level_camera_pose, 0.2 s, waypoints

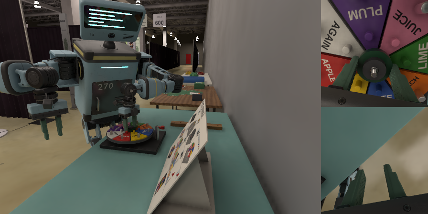R -394 265 585, 0 100 0, -68 0 -73, 32. L -164 359 874, 0 100 0, 58 0 82, 54. Base. Camera 433, 0 27 96, 100 0 0
R401566396500600500432500427032 L459590469500600500558500582054 B500500500

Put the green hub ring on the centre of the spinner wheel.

L459590469500600500558500582071
